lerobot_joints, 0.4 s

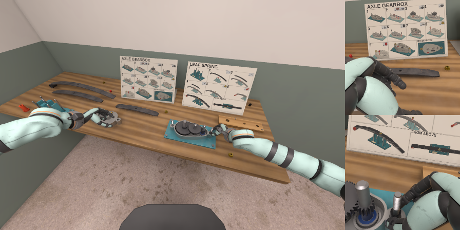R joints 32 61 -49 113 36 -58 127, 501 -214 52, 24 55 -80, 87 -48 -6, 9, tips 13 25 104, 14 54 105, 6 38 53. L joints 23 88 -28 122 76 -35 83, 465 274 191, 12 -63 -77, -98 -18 0, 25, tips 13 -13 104, 13 -65 106, 5 -36 62. Torso joints 281. Base. Head 0 41. Camera 121 1 589, 69 0 -72, 0 -100 0
{"right_j1.pos": 31.7, "right_j2.pos": 61.0, "right_j3.pos": -48.6, "right_j4.pos": 113.2, "right_j5.pos": 36.2, "right_j6.pos": -58.3, "right_j7.pos": 127.0, "right_grip.pos": 11, "right_thumb_x.pos": 13.5, "right_thumb_y.pos": 24.6, "right_thumb_z.pos": 104.2, "right_index_x.pos": 13.7, "right_index_y.pos": 54.4, "right_index_z.pos": 105.3, "right_middle_x.pos": 5.7, "right_middle_y.pos": 37.6, "right_middle_z.pos": 52.6, "left_j1.pos": 22.9, "left_j2.pos": 87.8, "left_j3.pos": -27.9, "left_j4.pos": 121.9, "left_j5.pos": 76.1, "left_j6.pos": -35.1, "left_j7.pos": 82.9, "left_grip.pos": 31, "left_thumb_x.pos": 12.5, "left_thumb_y.pos": -13.4, "left_thumb_z.pos": 104.4, "left_index_x.pos": 12.5, "left_index_y.pos": -65.3, "left_index_z.pos": 105.7, "left_middle_x.pos": 5.4, "left_middle_y.pos": -36.4, "left_middle_z.pos": 62.3, "t1.pos": 280.7, "forward.pos": 0.0, "left.pos": 0.0, "turn_left.pos": 0.0, "pan.pos": 0.0, "tilt.pos": 41.4}

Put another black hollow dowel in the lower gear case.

{"right_j1.pos": 32.1, "right_j2.pos": 66.0, "right_j3.pos": -48.1, "right_j4.pos": 116.7, "right_j5.pos": 38.4, "right_j6.pos": -57.4, "right_j7.pos": 127.4, "right_grip.pos": 14, "right_thumb_x.pos": 12.5, "right_thumb_y.pos": 22.1, "right_thumb_z.pos": 104.2, "right_index_x.pos": 12.8, "right_index_y.pos": 56.4, "right_index_z.pos": 105.3, "right_middle_x.pos": 5.7, "right_middle_y.pos": 35.6, "right_middle_z.pos": 58.7, "left_j1.pos": 22.9, "left_j2.pos": 88.1, "left_j3.pos": -27.8, "left_j4.pos": 122.1, "left_j5.pos": 76.2, "left_j6.pos": -35.1, "left_j7.pos": 83.0, "left_grip.pos": 31, "left_thumb_x.pos": 12.5, "left_thumb_y.pos": -13.5, "left_thumb_z.pos": 104.5, "left_index_x.pos": 12.6, "left_index_y.pos": -65.4, "left_index_z.pos": 105.6, "left_middle_x.pos": 5.4, "left_middle_y.pos": -36.6, "left_middle_z.pos": 61.9, "t1.pos": 279.9, "forward.pos": -0.1, "left.pos": -0.2, "turn_left.pos": 0.0, "pan.pos": 0.1, "tilt.pos": 41.4}
